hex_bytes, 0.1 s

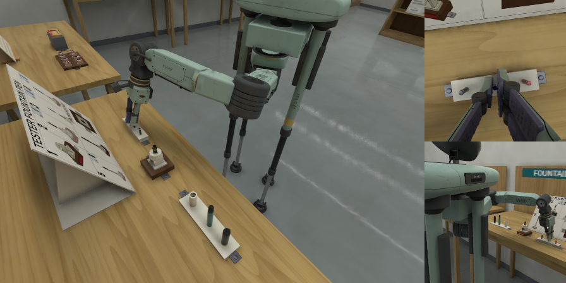R -263 520 664, -28 95 -16, -51 0 86, 6. Camera 569, 4 67 74, 100 -6 0

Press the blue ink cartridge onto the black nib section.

82E7EE77B800800800FFA
